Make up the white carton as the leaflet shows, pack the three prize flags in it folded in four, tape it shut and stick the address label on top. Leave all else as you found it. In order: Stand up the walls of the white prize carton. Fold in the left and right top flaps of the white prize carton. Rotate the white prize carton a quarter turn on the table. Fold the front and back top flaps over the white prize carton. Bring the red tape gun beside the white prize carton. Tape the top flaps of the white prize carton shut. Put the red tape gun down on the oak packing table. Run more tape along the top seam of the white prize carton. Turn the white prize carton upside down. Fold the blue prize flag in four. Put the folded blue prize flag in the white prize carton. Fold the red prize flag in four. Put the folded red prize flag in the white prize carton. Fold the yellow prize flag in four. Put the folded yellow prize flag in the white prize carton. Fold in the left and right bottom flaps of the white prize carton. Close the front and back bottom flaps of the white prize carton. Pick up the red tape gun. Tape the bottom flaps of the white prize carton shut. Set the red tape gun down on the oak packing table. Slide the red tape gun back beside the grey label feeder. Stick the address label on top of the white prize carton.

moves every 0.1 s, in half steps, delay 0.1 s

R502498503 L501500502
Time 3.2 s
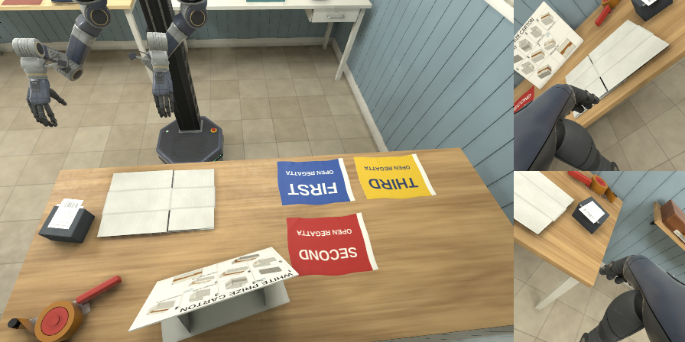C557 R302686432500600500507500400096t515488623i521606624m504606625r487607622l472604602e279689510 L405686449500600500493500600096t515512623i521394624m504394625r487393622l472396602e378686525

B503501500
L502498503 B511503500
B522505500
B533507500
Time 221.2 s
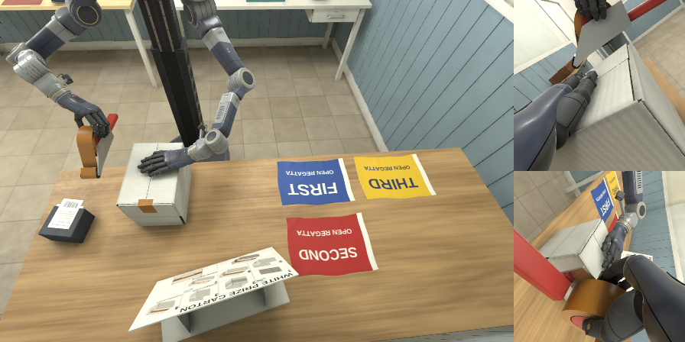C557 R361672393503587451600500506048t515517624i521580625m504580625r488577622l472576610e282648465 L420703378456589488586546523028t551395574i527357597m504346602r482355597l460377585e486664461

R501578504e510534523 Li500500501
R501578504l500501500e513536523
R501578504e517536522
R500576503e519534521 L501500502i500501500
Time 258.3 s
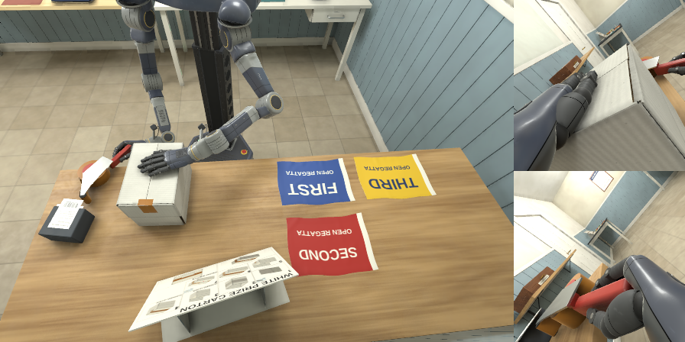C557 R349732411463493407407494537016t515532623i521562626m504563625r488556622l472558609e371706511 L420702378456589488586546524028t551395574i527357596m504347602r482355597l460377585e516679445

R501494502507500512500
R504490499513500523500 Lt499500500
R504490499516500528500
R506490498515498529500
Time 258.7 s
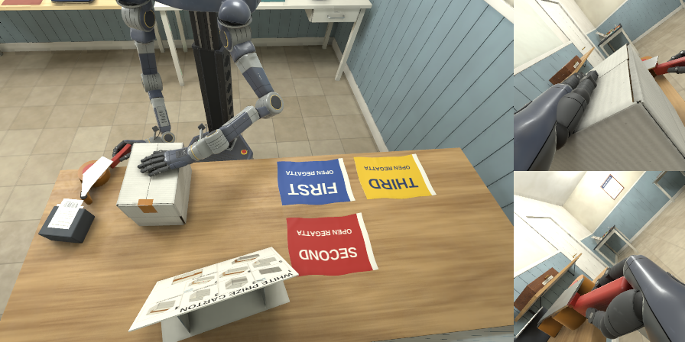C557 R350731410464496407409481536016t517531623i521563626m504562625r488556622l472558609e371706511 L420703378456589487586546524028t551395574i527357596m504347602r482355597l460377585e516679445

R506486498515498529500
R506484498515500529500 Lt501500500
R507484500515498529500
R506482498513498530500
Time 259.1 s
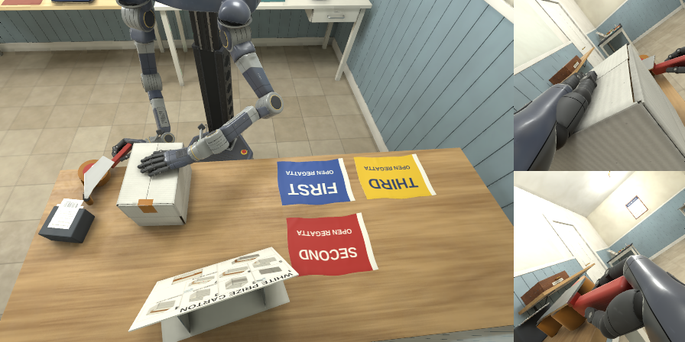C557 R351729410465499406416457532016t518531624i521562626m504561625r488556622l472558609e371706511 L420702378456589488586546524028t551395574i527357596m504347602r482355597l460377585e516679445

R506484498513498530500t500534484m500491496
R508486497515498529500
R508488497515498529500e492500503
R509488498513498530500
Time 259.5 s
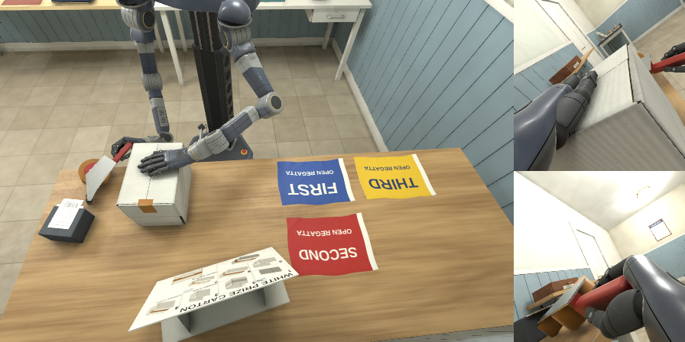C557 R353726408466502406427436524016t518531624i521563626m503561625r488556622l472558609e371706513 L420702378456589488586546524028t551395574i527357596m504347602r482355597l460377585e516679445

R506490498513498530500t499533484m501491496
R509490498515498529500
R509490498515498529500
R509492498513496530500
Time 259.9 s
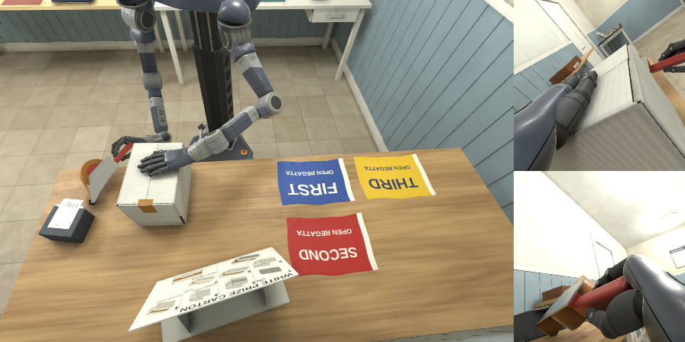C557 R355724408467505406443419515016t517531623i521562626m504561625r488556622l472558609e370706515 L420702378456589488586546524028t551395574i527357596m504347602r482355597l460377585e516679445

R508492497513496530500
R508494497515496529500
R509494498515496529500
R509496498513496530500
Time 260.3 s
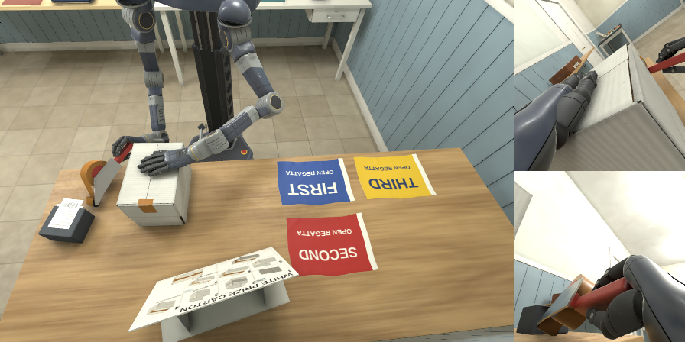C557 R357723406468508406464407504016t516531623i521562626m504562625r488556622l472558609e372707519 L420702378456589488586546524028t551395574i527357596m504347602r482355597l460377585e516679445

R509498498513496530500
R506498498512496529500 Lt500500501
R507498500513496527500
R507496500513496527500t502533485m501488494
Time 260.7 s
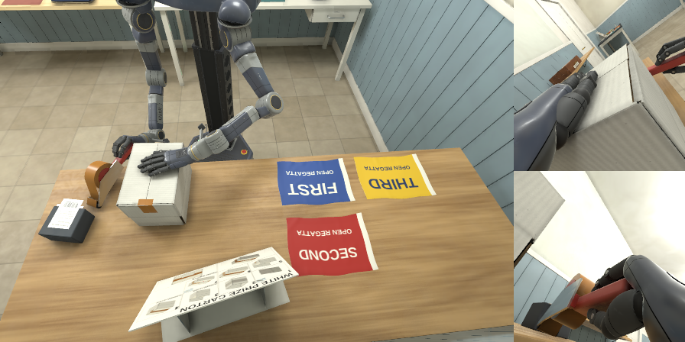C557 R359723405469510406486401494016t514531623i521562626m504563625r488556622l472558609e374707522 L420702378456589488586546524028t552395575i527357596m504347602r482355597l460377585e516679445

R503488500508498517500
R501482502 Lt500501500
R500478503 Lt501501500
R500476503
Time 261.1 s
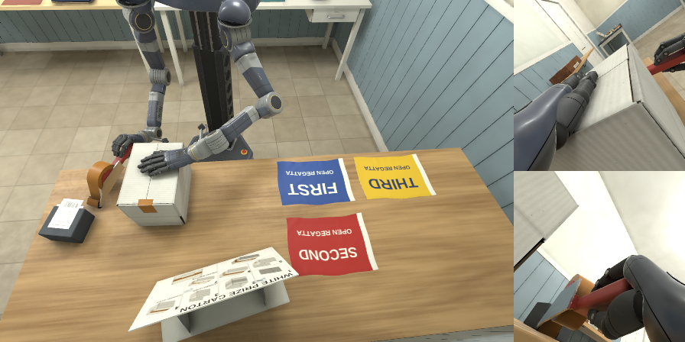C557 R359720405469512406496401488016t514531623i521561625m505563625r488556622l472558609e378707525 L420703378456589487586546524028t551395575i527357596m504347602r482355597l460377585e516679445

R500480503 Lt501500500
hold
Rt504534484i499479491m500489495 Lt499499499
Lt499500499
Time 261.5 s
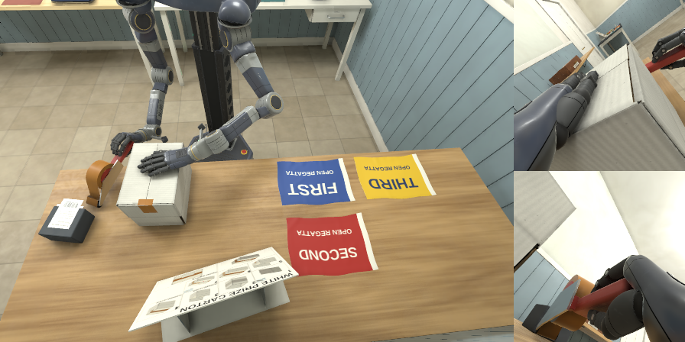C557 R359718405469513406496401488016t513530623i521561625m505562625r488556622l472558609e381707526 L420702378456589488586546524029t552395575i527357596m504347602r482355597l460377585e516679445

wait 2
Rt505535484 Lt503501500
hold
Lt504501500
Lt502500500
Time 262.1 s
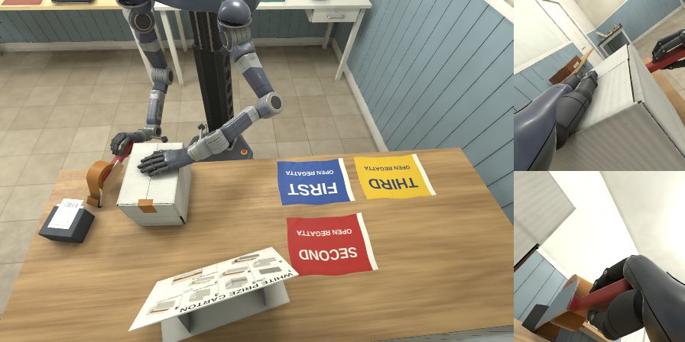C557 R359718405469513406496401488016t514530623i523560625m505562625r488556622l472558609e381707526 L420702378456589488586546524029t552396574i527357596m504347602r482355597l460377585e516679445

hold
Rt506535484
Lt498500500
hold
Re502500496
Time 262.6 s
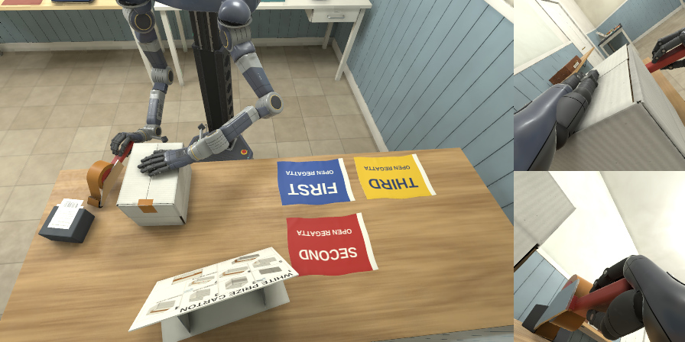C557 R359718405469513406496401488016t515530624i523560625m505562625r488556622l472558609e381707526 L420703378456589488586546524029t552395574i527357596m504347602r482355597l460377585e516679445

Lt501500501
Re480500497
Re459500499
Re438498497 Lt497499500
Rt506536484m500490496e419494499 Lt498500500
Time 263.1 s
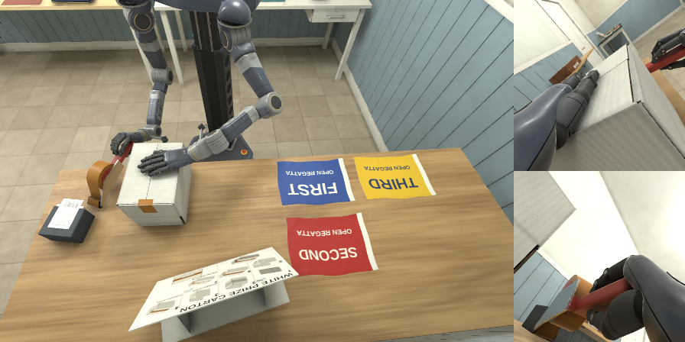C557 R360717404469512406496401488016t515530624i523560625m505562625r488556622l472558609e380707526 L420702378456589488586546524029t554396575i527357596m504347602r482355597l460377585e516679445

Re413492501
Re422490497 Lt499500500
Re440490488 Lt498499499
Re448488482
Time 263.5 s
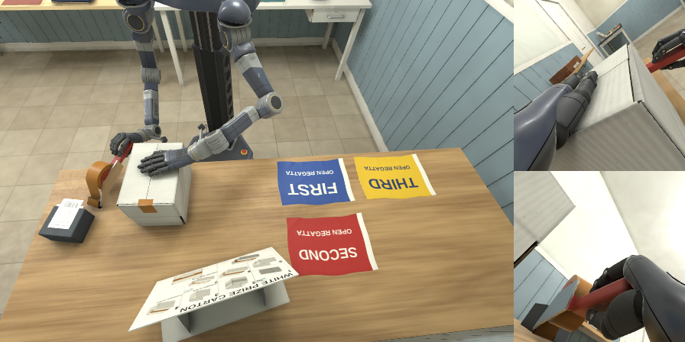C557 R359718405468513406496401488016t516530624i523560625m505562625r488556622l472558609e365706525 L420702378456589488586546524028t551395574i527357596m505347602r482355597l460377585e516679445

Re450486478
Re453484475
Re455484471
Re456482468 Lt499500501
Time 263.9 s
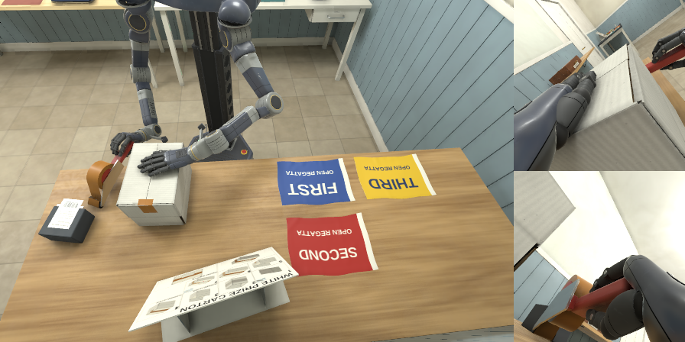C557 R359718405469513406496401488016t516530624i523560625m505562625r488556622l472558609e354703522 L420702378456589488586546524028t550394574i527357596m504347602r482355597l460377585e516679445

Re458480464
Re460478460
Rt506536483i496479490e464476457
Re469474456
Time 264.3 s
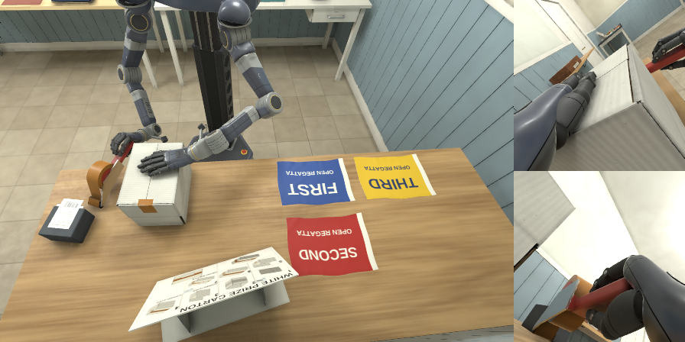C557 R359718405469513406496401488016t516530624i523560625m505562625r488556622l472558609e344698515 L420703378456589488586546524028t549394574i527357596m504347602r482355597l460377585e516679445

R500494503e473474455
R494472502502498496500i504481492e466474485
R488440501508494491500m500494497
R483422501510492490500
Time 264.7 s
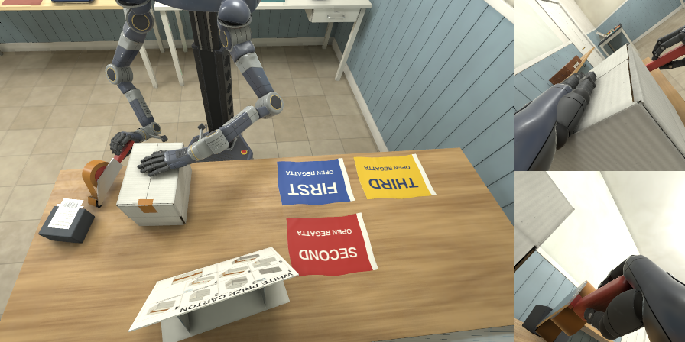C557 R359716405470515406494401486015t519529624i516560625m504559624r488556622l472558609e336692508 L420703378456589488586546524028t549394574i527357596m504347602r482355597l460377585e516679446

R484420499510490490500t502536483i501479491
R486420495513490490500e450454520
R488420491514490492500e454452515 Lt501500500
R491420484516490495500t501536483i499479491e460454513
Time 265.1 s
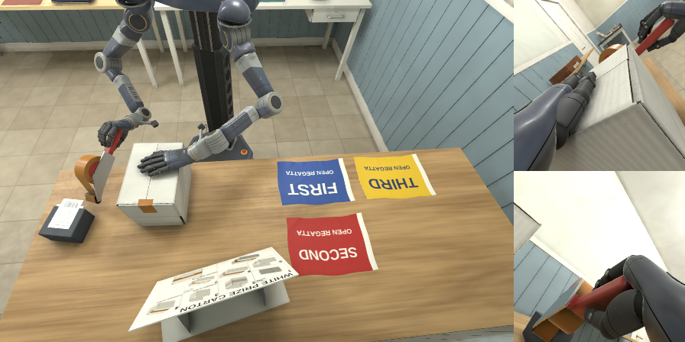C557 R356700404478528407487404474016t518529624i521560625m504560624r488556622l472558609e324683515 L420703378456589487586546524028t549394574i527357596m504347602r482355597l460377585e516679446

R491420479519490498500e464454505
R493420478520488500500e465450497 Lt501500500
R492422476520488500500e463440485
R493422475519490498500e462424474 Lt502501500
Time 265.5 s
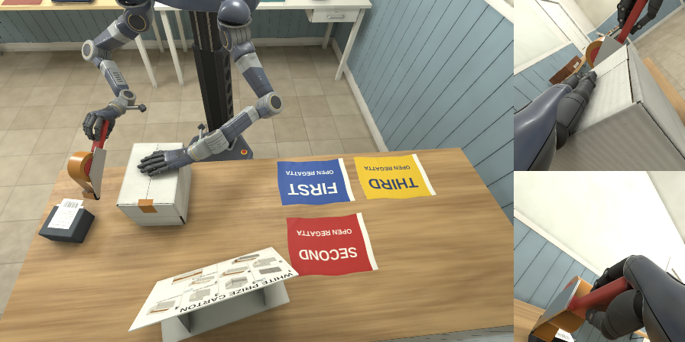C557 R354683400487544411487411457016t516530624i523560625m504561624r488556622l472558609e316672517 L420703378456589487586546524028t550394574i527357596m504347602r482355597l460377585e516679445

R493420475519490498500e461396462 Lt502501500
R495420474520490500500e462372461 Lt503502500
R496422475522490499500e477352460 Lt501501500
R499438483516490498500e495328464 Lt501501500
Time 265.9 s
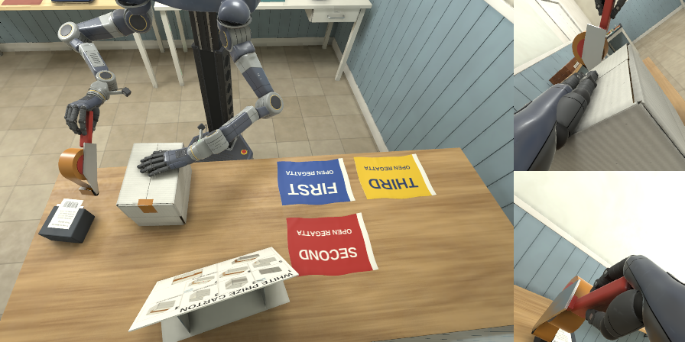C557 R352668393494560420490420441016t516530624i523560625m504561624r488556622l472558609e307648510 L420702378456589488586546524029t552395574i527357596m504347602r482355597l460377585e516679445

R498460491507496500500e515342463 Lt502501500
R496480498e517414477 Lt502500500
R497490500e505482494 Lt503501500
Lt500499500
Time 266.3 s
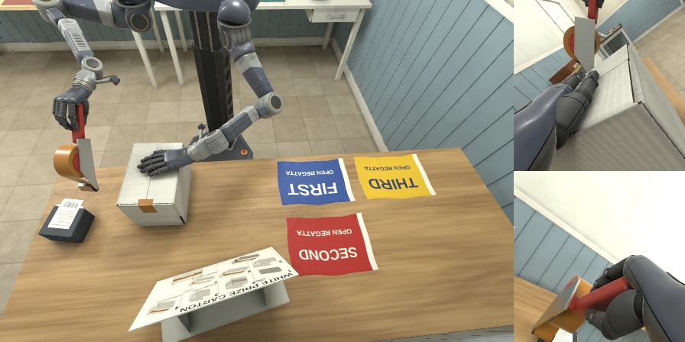C557 R352659391499567426492426433016t516530624i523560625m504561624r488556622l472558609e308617503 L420702378456589488586546524029t554396574i527357596m504347602r482355597l460377585e516679445

Lt498499500
Lt497499500
hold
Lt498500500
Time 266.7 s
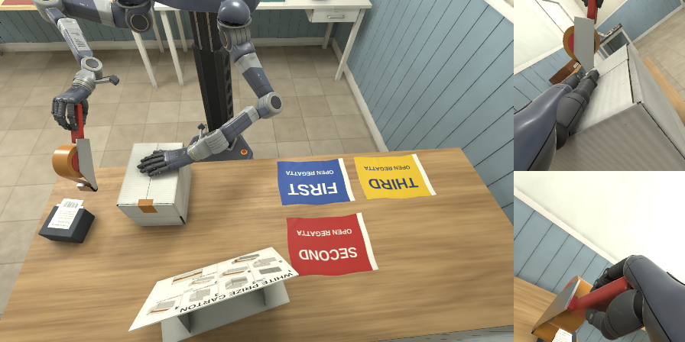C557 R352659390498567426492426433016t516530624i523560625m504561624r488556622l472558609e308617503 L420703378456589487586546524028t552395574i527357596m504347602r482355597l460377585e516679445

hold
hold
R504494505
hold
Lt501500500
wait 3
L499500506 B501501500
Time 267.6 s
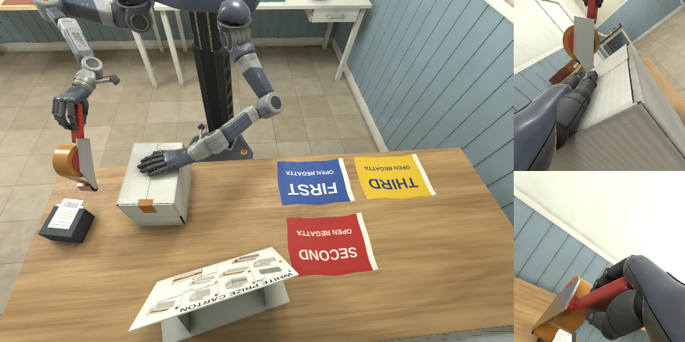C557 R352659391498567426492426433016t516530624i523560625m504561624r488556622l472558609e308616503 L420702378456589488586546524028t552395574i527357596m504347602r482355597l460377585e516679445

Ri497478491 L499500508 B502502500
L496500511 B503504500
L495500514 B505505500
L495500516 B506506500
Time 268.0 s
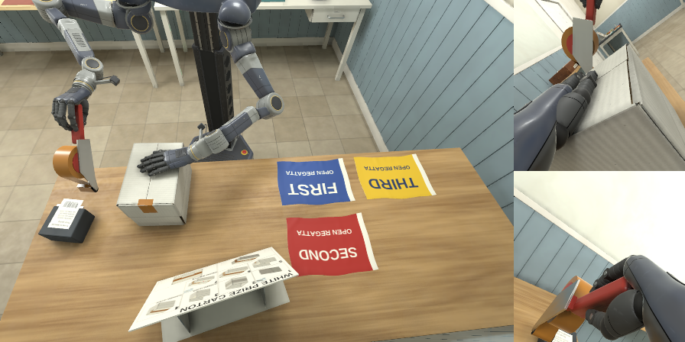C557 R352659389498567426492426433016t516529624i523560626m504561624r488556622l472558609e309616502 L420702378456589488586546524028t551395574i527357596m504347602r482355597l460377585e517679445

L493500518 B507507500
L490498520 B508508500
L490500523 B509508500
L489500526 B510509500
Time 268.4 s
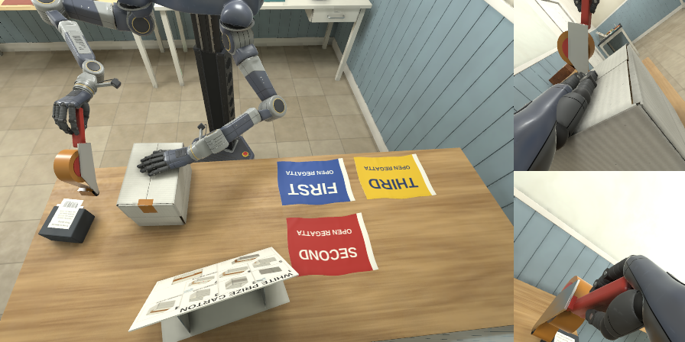C557 R355659385498567426492426433016t516529624i523560626m504561624r488556622l472558609e311616498 L420702378456589487586546524028t551395574i527357596m504347602r482355597l460377585e519680442

L488500527 B510510500
L486500528 B510511500
L487500530 B511511500
L487498530e502498503 B512511500
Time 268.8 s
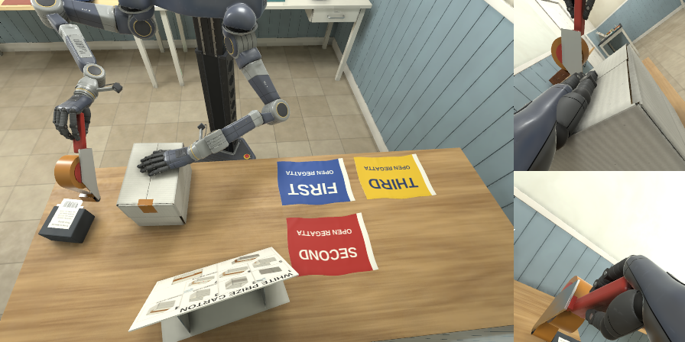C557 R358659380498567426492426433016t516529624i523560626m504561624r488556622l472558609e314616493 L420703378456589487586546524028t551395574i527357596m504347602r482355597l460377585e523682439

Ri496478489m501492497 L486500528e504498502 B511511500
L486500528 B511511500
Ri493477489 L487498530i500499500 B511510500
Rt505538483i489478489 L487500530i500500501 B511510500
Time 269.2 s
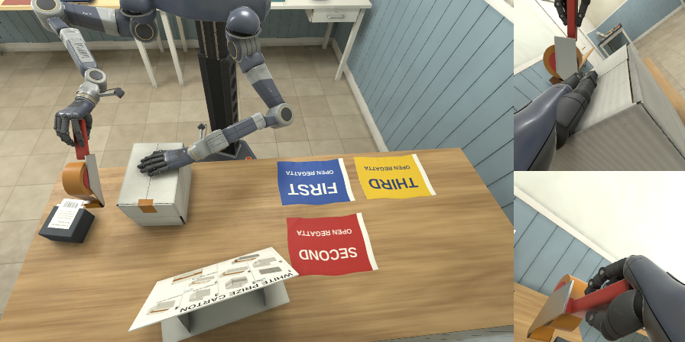C557 R361659373498567426492426433016t515528624i530556624m505562625r488556622l472558609e317617486 L420702378456589487586546524028t551395574i527357596m504347602r482355597l460377585e527682434

L488500527 B510510500
Rt507539483i495479490 L488498524 B509509500
Rt508539482i498480491m500494497 L491498522 B508508500
Ri500481492 L491500522 B507507500
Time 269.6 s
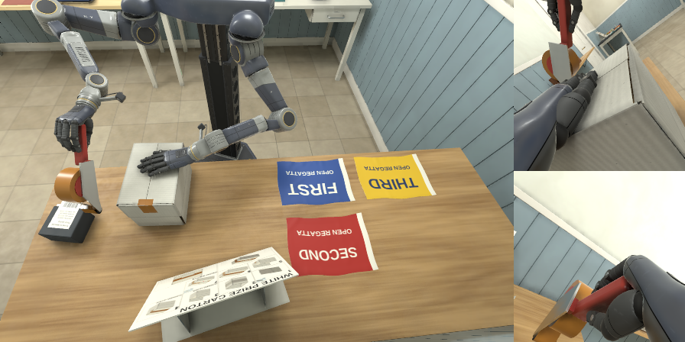C557 R364659368498567426492426433016t514528624i519559625m505559624r488556622l472558609e320616481 L420702378456589487586546524028t551395574i527356597m505347602r482355597l460377585e530683429

Ri502482492m500495498 L493500518 B506506500
L494498515i500500499 B505505500
Ri500480491 L494500512i499500500 B504504500
L497500510i499500500 B503503500
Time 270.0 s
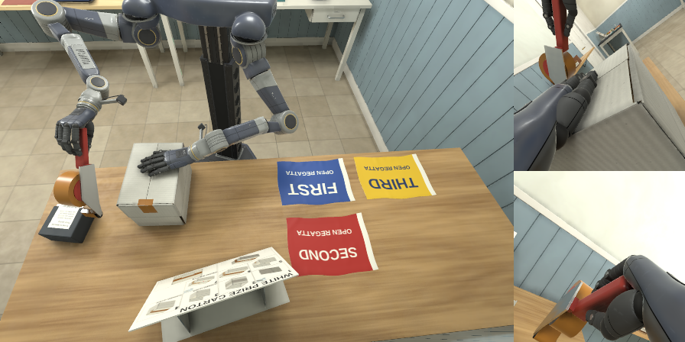C557 R366659365498567426492426433016t515529624i520560625m505560624r488556622l472558609e322616477 L420703378456589487586546524028t551395574i527356597m504347602r482355597l460377585e531684427

Li500500501
hold
hold
Li500499499
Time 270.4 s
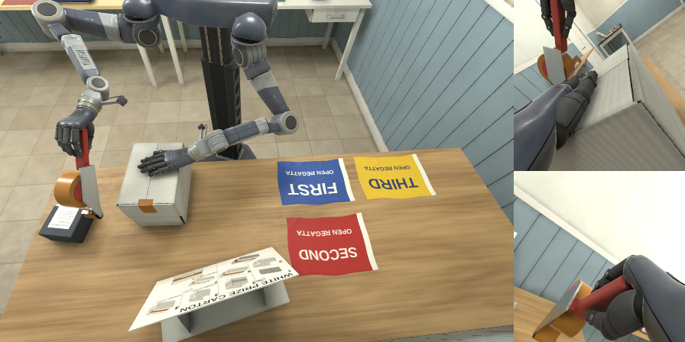C557 R366659364498567426492426433016t516529624i521560625m505560624r488556622l472558609e322616476 L420703378456589487586546524029t551395574i527356597m504347602r482355597l460377585e531685426

R502492503e500496497 Li500499498
R502482503e500484497 Le496490505
R502472503e499480498 Le496484508
R502466503e499478498 Li500500499e496482511
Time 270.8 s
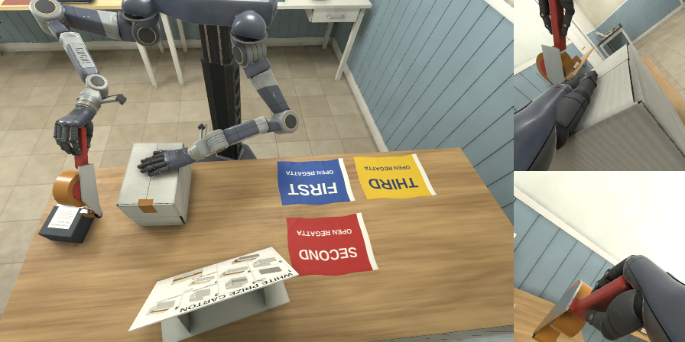C557 R366657364498567426492426433016t516529624i521560625m505560624r488556622l472558609e323614476 L420702378456589488586546524028t551395574i527357597m504347602r482355597l460377585e531684427

R501464502e499474498 Le494480512
R501464502e499474498 Le494478509
R502470503e497480500 Lt503501501e495480506
R502476503e498488501 L501500502t501500500i501499498e496484505
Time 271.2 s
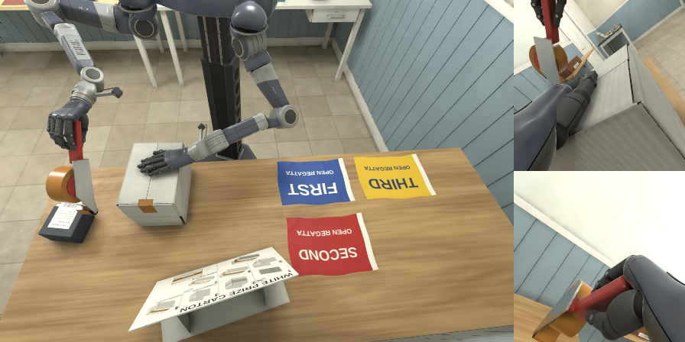C557 R366650364498567426492426433016t516529624i521560625m505560624r488556622l472558609e323607476 L420702378456589488586546524028t552395574i526357598m504347602r482355597l460377585e530679430

Re497498500 Lt502500500i501499497
Lt502501500i501499497
Lt502501500i501499497
Lt498499500i501499496
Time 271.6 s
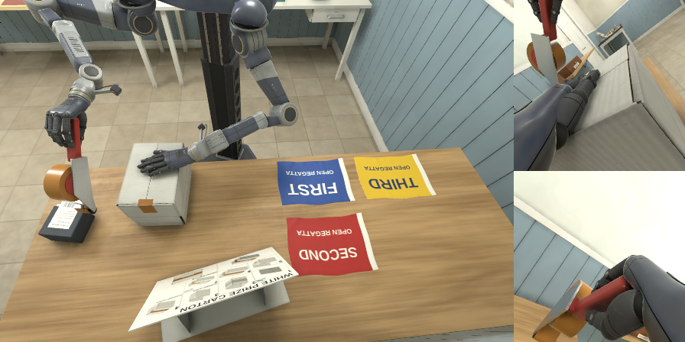C557 R366648364498567426492426433016t516529624i521560625m505560624r488556622l472558609e322605476 L420703378455589487585546524029t556396574i527357598m504347602r482355597l460377585e530677431

R502494503 Lt498499500i501498495
Li501498495
R514486499494496499500 Lt501500500i500500501
R534476495492488499500 Li499502504
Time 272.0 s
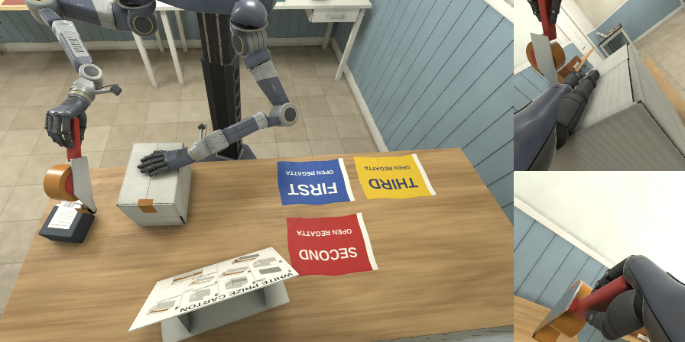C557 R367647364499566425492425434016t516529624i521560625m505560624r488556622l472558609e322605476 L420703378456589487586546524030t555396574i528355593m504347602r482355597l460377585e530677431

R547470492490482497500t506538482m500496499 Lt499500500
R548468491489482498500 Li499501501
R547468492489482498500 Lt501501500
R548468494490482497500
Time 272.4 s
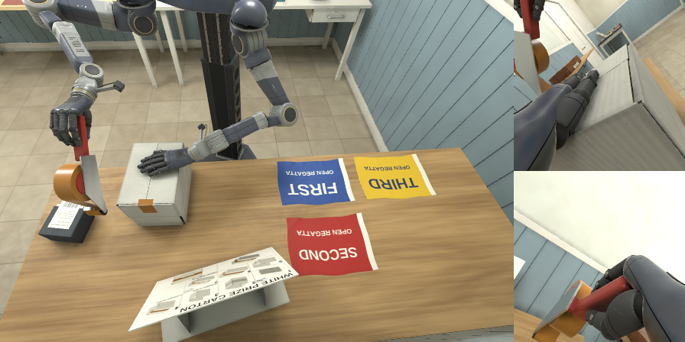C557 R376642361509562422499422437016t515529624i521560625m505560625r488556622l472558609e323607474 L420703378456589488586546524029t553395574i527357597m504347602r482355597l460377585e530677430

R549468495492480499500
R549468495490480500500
R550470497489482498500
R552470498492480499500 Lt501500500
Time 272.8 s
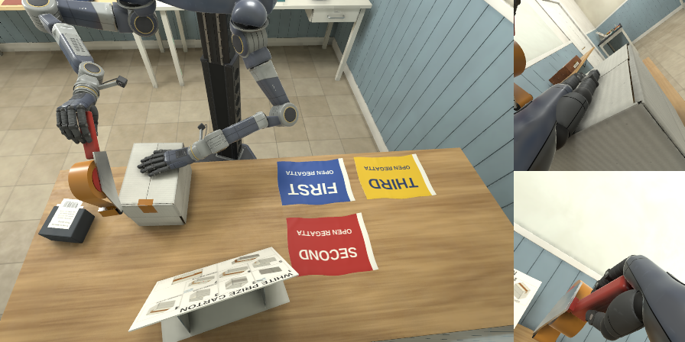C557 R387635359521558422508419442016t516529624i521560625m505560625r488556622l472558609e323609472 L420703378456589488586546524030t555396574i526357596m504347602r482355597l460377585e530677430

R550470500493480500500
R550470502492480499500 Lt501500500
R551472504492480499500
R551474504491480502500
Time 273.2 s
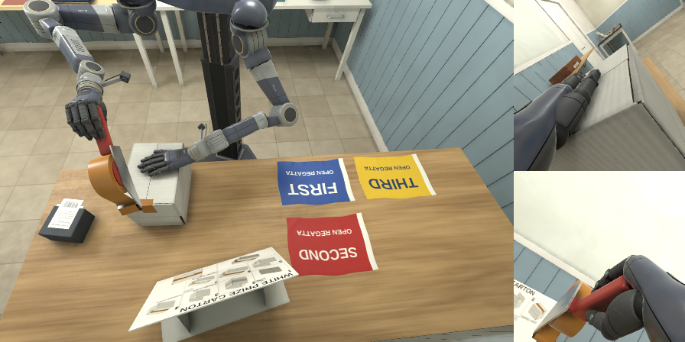C557 R399630359533555424516417447016t516528624i521559625m505560625r488556622l472558609e324612468 L420703378456589488586546524030t556396574i526357596m504347602r482355597l460377585e530677430

R551474504492480503500
R549474505494480502500
R549476508495480504500
R547478509496480505500
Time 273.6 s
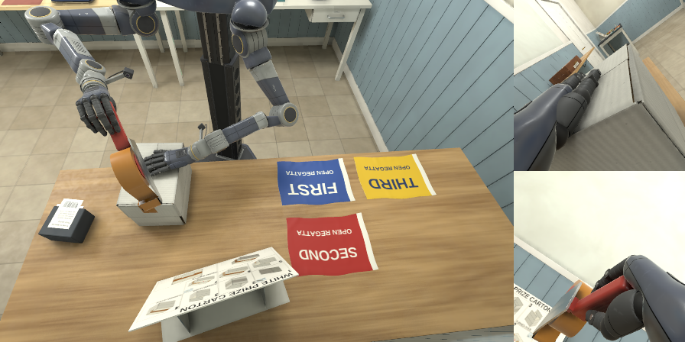C557 R411625359543554428526416453016t516529624i521559625m505560625r488556622l472558609e325614463 L420703378456589487586546524030t557396574i526357596m504347602r482355597l460377585e530677430

R549478508496480505500
R549480508496480508500 Lt499500501
R535484506496486505500
R515490506
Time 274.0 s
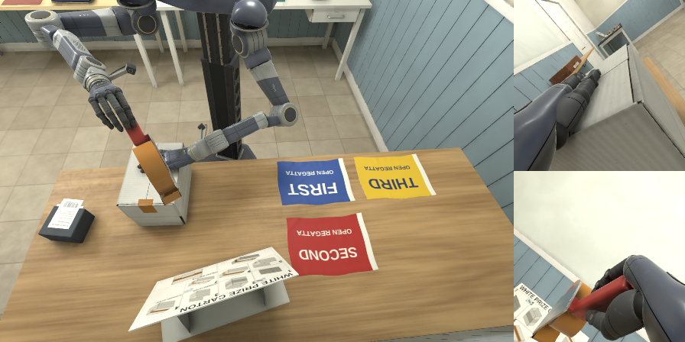C557 R421621360550557435539418458016t516529624i521559625m505560625r488556622l472558609e328615458 L420703378456589487586546524030t556396575i526357596m504347602r482355597l460377585e530677430

hold
hold
Lt500500499
R502496503
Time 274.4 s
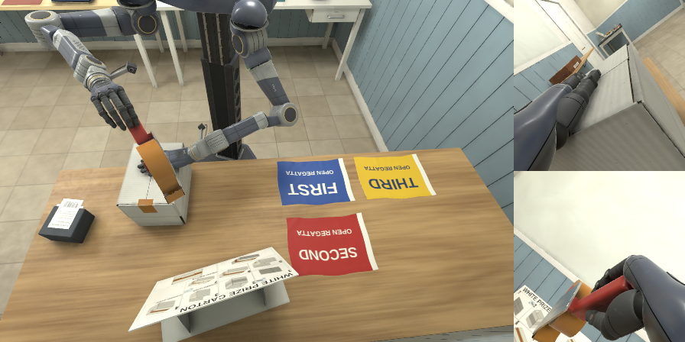C557 R422621361551557435539418459016t516529624i521559625m505560625r488556622l472558609e329615457 L420702378456589487586546524030t556396575i526357596m504347602r482355597l460377585e530677430

R507494502499498498500 Lt499500500
R517490502501492502500 Lt499500500
R527488502504488502500
R532486503505486504500e518498474 Lt499499500
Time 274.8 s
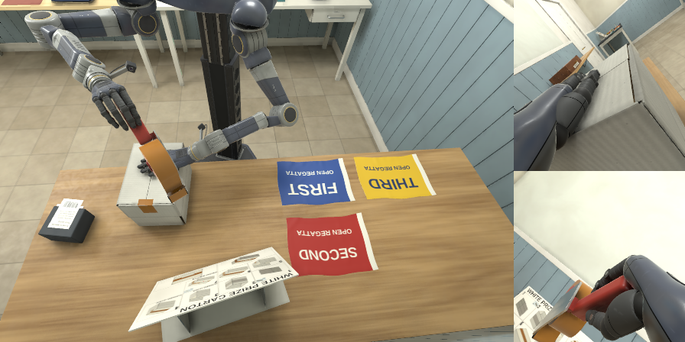C557 R424620360552559438542419459016t516529624i521559625m505560625r488556622l472558609e329614456 L420702378456589488586546524029t554396574i526357596m504347602r482355597l460377585e530677430

R534488499508486507500e520506470
R534490495509488508500e523520465
R527496487510492510500e530534457 Lt501500500
R519498478511498512500e533542455 Lt502501500
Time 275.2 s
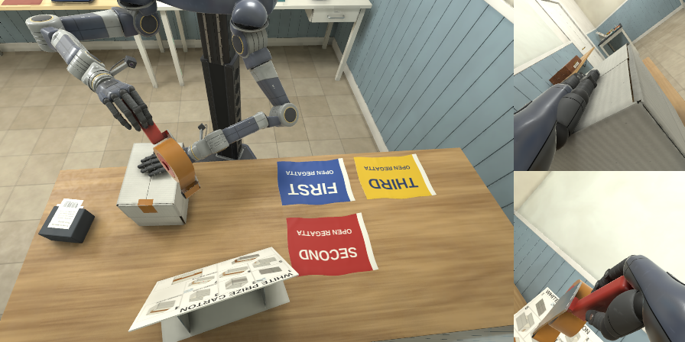C557 R432619359553568450552427456016t516529624i521559625m505560625r488556622l472558609e335615448 L420703378456589488586546524029t555396574i526357596m504347602r482355597l460377585e530677430

R510502470513506513500e536538455 Lt500500501
R499504463515512513500e538528458
R488502458515520513500e538520461 Lt499500500
R479500456514528512500e539516465 Lt501500500e501502494
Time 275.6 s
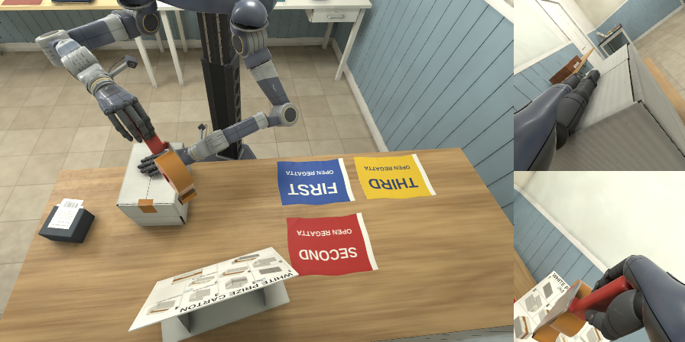C557 R432621350541580456555440443016t516529624i521560625m505560625r488556622l472558609e343621439 L420703378456589488586546524029t554396575i526357596m505347602r482355597l460377585e530677430

R470498455513534510500e540512470
R464498457512538509500e537510472 Lt502500500
R461498462512540506500e537502472
R460498468512540506500e536502475 Le499504498
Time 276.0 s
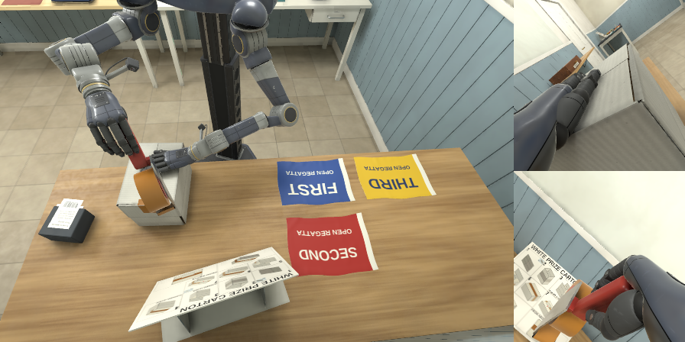C557 R425622341525587457543450425016t516529624i521560625m505560625r488556622l472558609e349623434 L420703378456589488586546524030t556396574i526357596m504347602r482355597l460377585e530677430

R462492474511538504500e537502476 L500498503t502501500
R465494481510534503500e533498480 Lt501500500
R470498487507530502500e526500485 Lt499500500
R477496493504524502500e522500489
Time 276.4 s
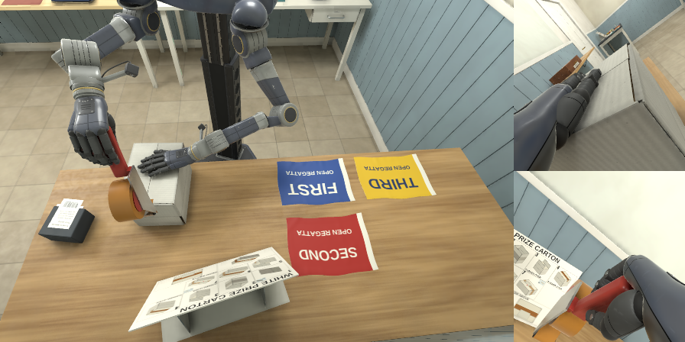C557 R416622334511592462521460411016t516529624i521560625m505560625r488556622l472558609e357623429 L420703378456589488586546524030t558397574i526357596m504347602r482355597l460377585e530677431

R485496497501514502500e516498491 Lt497499500
R493496500498506501500 Lt499500500
R498496504498502501500 Lt499500500
Lt502501500
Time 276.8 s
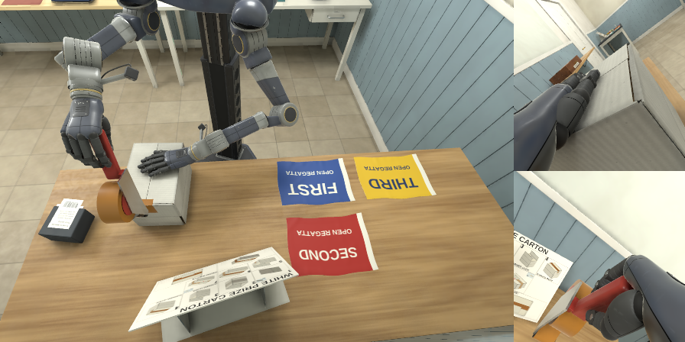C557 R413623333506593463512462408016t516529624i521560625m505560625r488556622l472558609e360623427 L420703378456589488586546524029t555396574i526357596m504347602r482355597l460377585e530677431

Lt499500500
Lt500500501
R502506496503500500500
R502526483511500502500
R502540476517500502500 L501500502
